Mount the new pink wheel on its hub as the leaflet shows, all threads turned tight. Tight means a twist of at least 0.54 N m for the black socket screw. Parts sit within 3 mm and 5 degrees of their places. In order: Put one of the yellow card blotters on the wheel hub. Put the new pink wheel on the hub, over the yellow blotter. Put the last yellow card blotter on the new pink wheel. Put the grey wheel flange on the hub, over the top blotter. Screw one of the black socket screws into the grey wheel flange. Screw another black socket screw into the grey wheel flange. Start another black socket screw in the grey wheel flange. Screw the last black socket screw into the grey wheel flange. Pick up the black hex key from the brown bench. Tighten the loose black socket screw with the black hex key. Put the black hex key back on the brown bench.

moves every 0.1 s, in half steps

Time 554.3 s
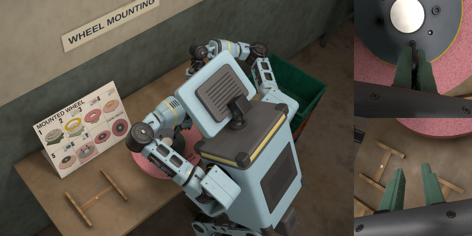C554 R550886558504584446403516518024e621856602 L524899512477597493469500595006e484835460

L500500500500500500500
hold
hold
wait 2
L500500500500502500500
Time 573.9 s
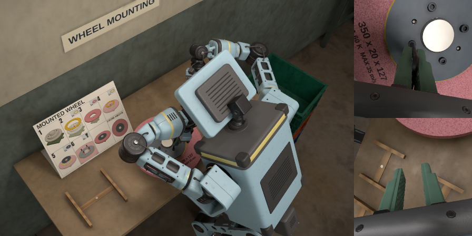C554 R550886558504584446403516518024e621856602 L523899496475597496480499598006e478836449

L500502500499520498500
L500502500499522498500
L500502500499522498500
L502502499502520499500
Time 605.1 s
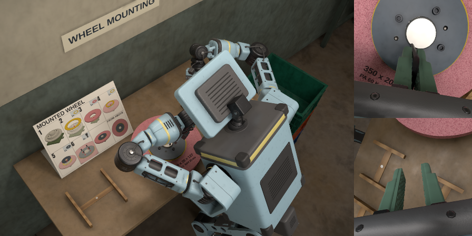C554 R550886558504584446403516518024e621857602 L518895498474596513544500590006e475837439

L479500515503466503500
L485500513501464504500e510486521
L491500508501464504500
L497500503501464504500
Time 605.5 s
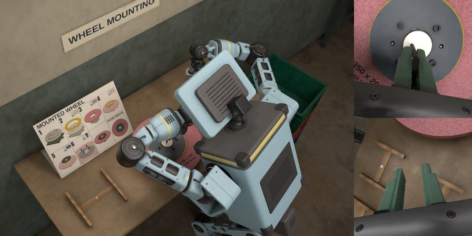C554 R550886558504584446403516518024e621857602 L515895500469595506519500598006e477835443

L503502497501464504500
L509502495501464504500
L514502488500464503500
L521502485500464503500
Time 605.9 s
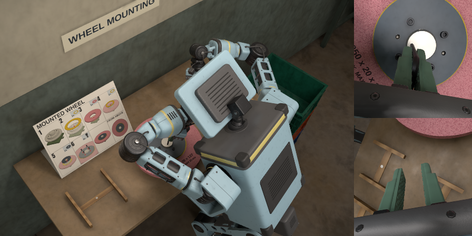C554 R550886558504584446403516518024e621857602 L517896499466594497491500600006e479833449

L523502483498466504500
L523502483498466504500
L519500486500472503500
L515500490500480503500
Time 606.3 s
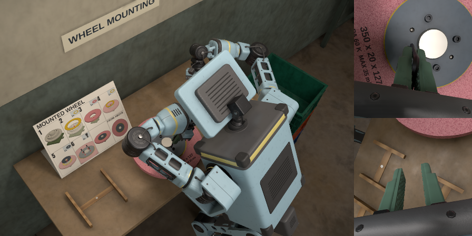C554 R550886558504584446403516518024e621857602 L522896495465593489469500595006e482832453

L508500493500488500500
L503500497500494500500
hold
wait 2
L501502502
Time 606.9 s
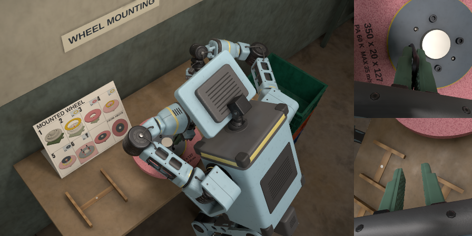C554 R550886558504584446403516518024e621857602 L522896495465593488465500594006e482832455

L503504503502500499500
L504506502502498499500
L503506500
L500506500
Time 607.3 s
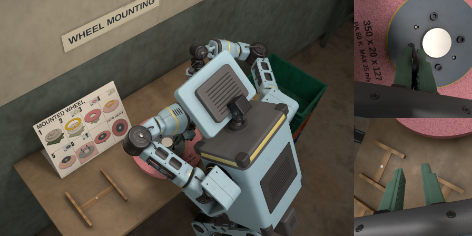C554 R550886558504584446403516518024e621857602 L523897495466593488464499593006e482832455

L500506500
L500500500
hold
hold
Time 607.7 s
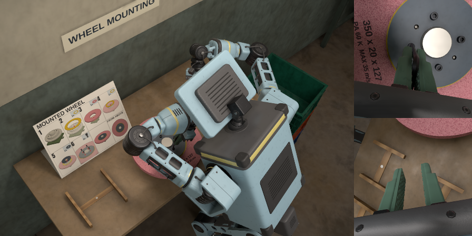C554 R550886558504584446403516518024e621857602 L523897495466593488464499593006e482833455

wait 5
L500502500
L501504502
hold
L503504503499500498500
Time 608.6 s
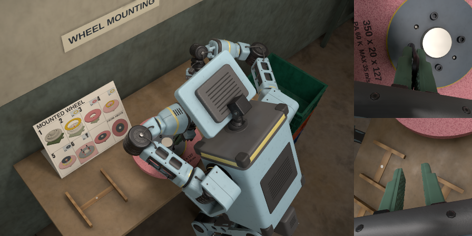C554 R550886558504584446403516518024e621857602 L523897495466593488464499593006e482833456

L505504503
hold
L504504502
L501502502503500495500
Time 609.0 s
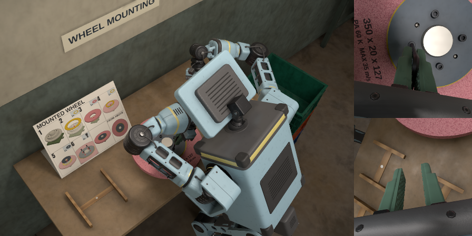C554 R550886558504584446403516518024e621857602 L524898496466593487464500593006e483833456

L500500500505500490500
L497500500507500486500
L496502498505500485500
L497504500504500489500
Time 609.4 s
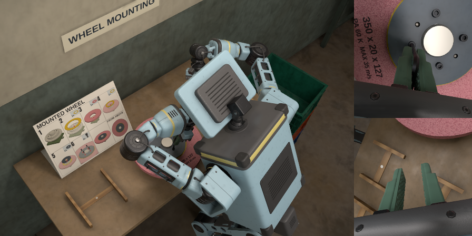C554 R550886558504584446403516518024e621857602 L523898495475596490464500593006e479835451

L497502500
hold
hold
hold
L500502500500510500500
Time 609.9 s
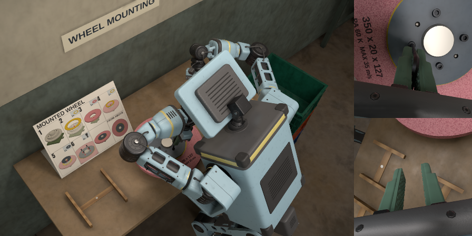C554 R550886558504584446403516518024e621857602 L522898495476597491464500593006e479836450

L500504500500518500500
L500504500500520500500
L500502500500520500500
L499502498502522499500
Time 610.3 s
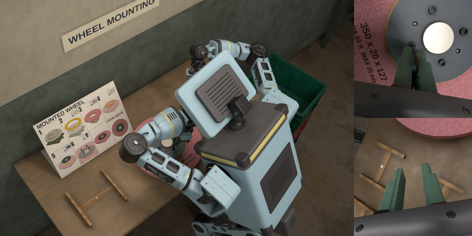C554 R550886558504584446403516518024e621857602 L522898495474596494477500597006e478836449

L499502498502522499500
L500502500500522500500
L500502500500520500500
L500502500500520500500
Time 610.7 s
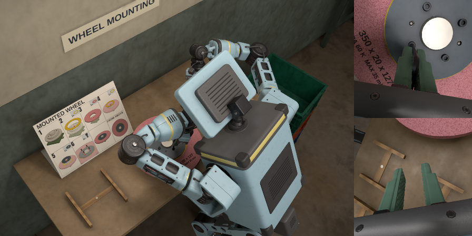C554 R550886558504584446403516518024e621857602 L522898495474597499493500600006e477837448

L500502500500522500500
L500502500500522500500
L500502500500520500500
L500502500500520500500
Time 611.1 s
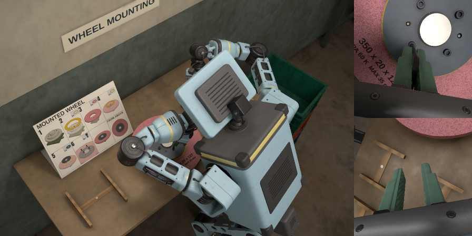C554 R550886558504584446403516518024e621857602 L523898495474596503509500600006e477838446

L499502498502522499500e495500485
L497502500500522497500
L498502501499520498500
L500502500500520500500
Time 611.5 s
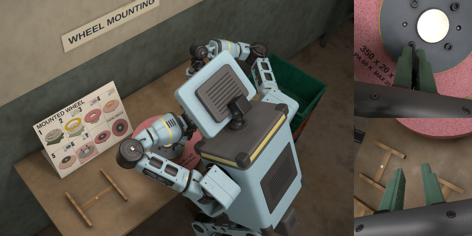C554 R550886558504584446403516518024e621857602 L522898495475597507524500597006e476838444

L500502500500522500500
L500502500500522500500
L500502500500520500500
L500502500500520500500
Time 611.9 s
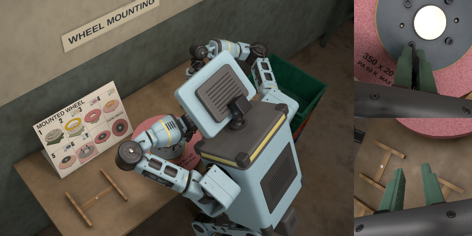C554 R550886558504584446403516518024e621857602 L522898494476597510539500592006e475839442

L500502500500522500500
L500502500500522500500
L500502500502520499500
L500502500502520499500
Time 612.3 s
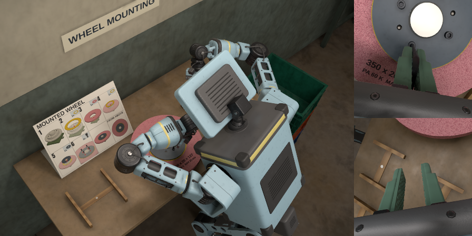C554 R550886558504584446403516518024e621857602 L522898494478596514553500585006e474840439

L498502501499522498500
L498502501499522498500e498498486
L500502500500520500500
L500502500500520500500
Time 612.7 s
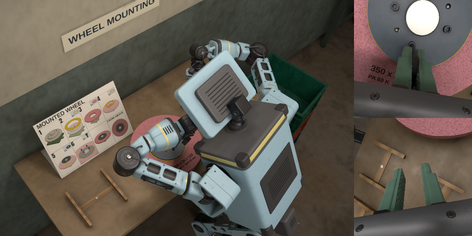C554 R550886558504584446403516518024e621857602 L522898494481597517566500575006e473841437

L500502500500520500500
L500502500502520499500
L501502502500522500500
L500502500500522500500
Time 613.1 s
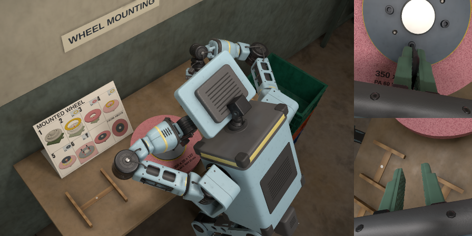C554 R550886558504584446403516518024e621857602 L522898494483597520577500564006e472842434

L498502501500520497500
L498502501500520497500
L501502502500522500500
L501502502500522500500
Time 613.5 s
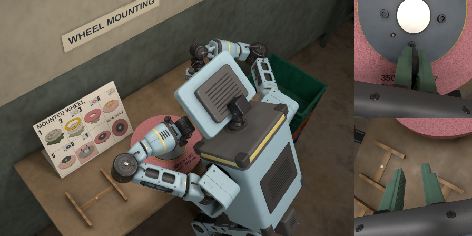C554 R550886558504584446403516518024e621857602 L522898494487597522585499553006e471844431

L501502502500520500500
L500502500502520499500
L500502500502522499500
L500502503499522498500
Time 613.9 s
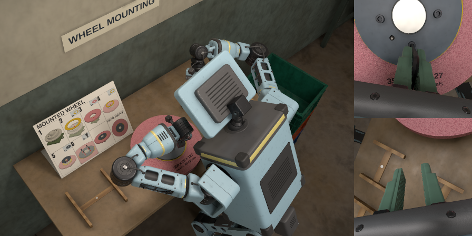C554 R550886558504584446403516518024e621857602 L522898494491596525593500537006e471845428

L500502503499522498500
L500502500502520499500
L500502500502520499500e500504487
L501502502500522500500
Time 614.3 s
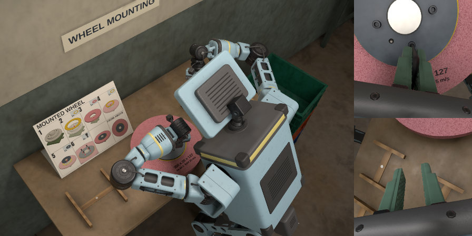C554 R550886558504584446403516518024e621857602 L522898494495597526597499522006e470847425

L501502502500520500500
L501502502500512500500
hold
hold
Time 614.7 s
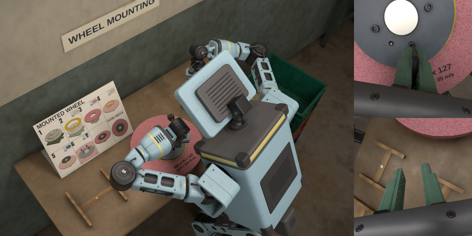C554 R550886558504584446403516518024e621857602 L522898494496597526599500513006e470847425

L500502503500500497500
L500502503500496497500
L501500502502494499500
L501496502
